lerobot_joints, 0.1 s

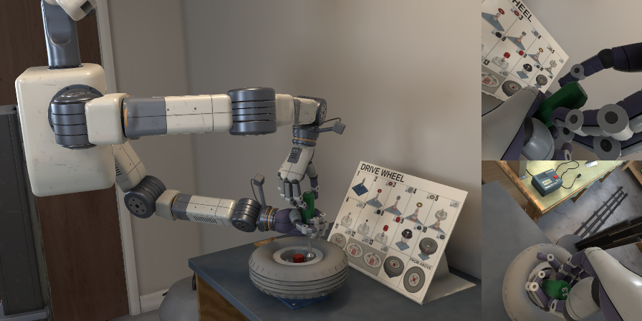R joints 90 16 -100 68 101 -96 -154, 593 -94 1107, 31 14 -94, -85 -40 -34, 29, tips 15 24 125, 22 68 126, 4 68 126, -13 68 121, -28 70 109. L joints 24 2 -45 73 -23 -3 133, 609 -150 1053, 23 -97 -3, -97 -23 6, 0, tips 10 -18 120, 19 -31 83, 6 -33 82, -9 -30 78, -18 -33 71. Torso joints 881. Base. Camera 85 -1429 1562, 24 94 -24, 96 -26 -6
{"right_j1.pos": 89.8, "right_j2.pos": 16.2, "right_j3.pos": -100.0, "right_j4.pos": 67.7, "right_j5.pos": 100.9, "right_j6.pos": -96.1, "right_j7.pos": -154.4, "right_grip.pos": 30, "right_thumb_x.pos": 15.1, "right_thumb_y.pos": 24.3, "right_thumb_z.pos": 124.8, "right_index_x.pos": 21.5, "right_index_y.pos": 68.1, "right_index_z.pos": 125.5, "right_middle_x.pos": 3.7, "right_middle_y.pos": 68.2, "right_middle_z.pos": 126.1, "right_ring_x.pos": -12.6, "right_ring_y.pos": 67.8, "right_ring_z.pos": 121.4, "right_little_x.pos": -27.8, "right_little_y.pos": 70.0, "right_little_z.pos": 109.4, "left_j1.pos": 23.8, "left_j2.pos": 2.5, "left_j3.pos": -45.4, "left_j4.pos": 73.2, "left_j5.pos": -23.0, "left_j6.pos": -3.0, "left_j7.pos": 133.1, "left_grip.pos": 0, "left_thumb_x.pos": 9.7, "left_thumb_y.pos": -18.0, "left_thumb_z.pos": 120.1, "left_index_x.pos": 19.4, "left_index_y.pos": -31.0, "left_index_z.pos": 82.6, "left_middle_x.pos": 5.9, "left_middle_y.pos": -33.3, "left_middle_z.pos": 82.1, "left_ring_x.pos": -8.9, "left_ring_y.pos": -29.9, "left_ring_z.pos": 78.1, "left_little_x.pos": -18.5, "left_little_y.pos": -32.7, "left_little_z.pos": 71.4, "t1.pos": 880.8, "forward.pos": 0.0, "left.pos": 0.0, "turn_left.pos": 0.0}

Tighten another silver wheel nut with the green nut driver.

{"right_j1.pos": 88.8, "right_j2.pos": 16.6, "right_j3.pos": -98.1, "right_j4.pos": 65.3, "right_j5.pos": 105.2, "right_j6.pos": -93.2, "right_j7.pos": -131.4, "right_grip.pos": 11, "right_thumb_x.pos": 17.1, "right_thumb_y.pos": 50.3, "right_thumb_z.pos": 115.8, "right_index_x.pos": 20.5, "right_index_y.pos": 56.2, "right_index_z.pos": 121.5, "right_middle_x.pos": 4.7, "right_middle_y.pos": 61.1, "right_middle_z.pos": 122.1, "right_ring_x.pos": -12.6, "right_ring_y.pos": 63.2, "right_ring_z.pos": 121.4, "right_little_x.pos": -27.0, "right_little_y.pos": 65.4, "right_little_z.pos": 109.3, "left_j1.pos": 23.9, "left_j2.pos": 2.5, "left_j3.pos": -45.5, "left_j4.pos": 73.3, "left_j5.pos": -22.9, "left_j6.pos": -3.1, "left_j7.pos": 133.2, "left_grip.pos": 0, "left_thumb_x.pos": 9.5, "left_thumb_y.pos": -18.1, "left_thumb_z.pos": 120.1, "left_index_x.pos": 19.4, "left_index_y.pos": -31.5, "left_index_z.pos": 83.1, "left_middle_x.pos": 5.9, "left_middle_y.pos": -33.3, "left_middle_z.pos": 82.2, "left_ring_x.pos": -9.2, "left_ring_y.pos": -30.2, "left_ring_z.pos": 77.4, "left_little_x.pos": -17.8, "left_little_y.pos": -32.7, "left_little_z.pos": 71.9, "t1.pos": 879.9, "forward.pos": 0.0, "left.pos": 0.0, "turn_left.pos": 0.0}
